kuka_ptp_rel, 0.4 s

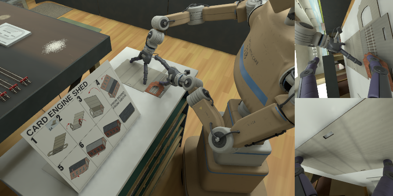R joints 70 28 -68 63 -59 -21 -8, 587 -221 -2, 43 23 -87, -46 89 1, 126, tips 0 -102 126, 0 102 129. L joints 39 6 -68 94 -2 -37 39, 459 -137 92, 61 -73 -31, -20 24 -95, 126, tips 0 70 147, 0 -74 147. Torso joints 465. Base. Camera 460 736 807, 5 -69 -72, -100 -6 0

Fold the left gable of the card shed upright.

L: PTP_REL {A1 0.06, A2 0.03, A3 0.09, A4 0.12, A5 -0.15, A6 -0.11, A7 0.10}
L: SET_thumb({thumb_x 0.0, thumb_y 7.0, thumb_z -3.5})
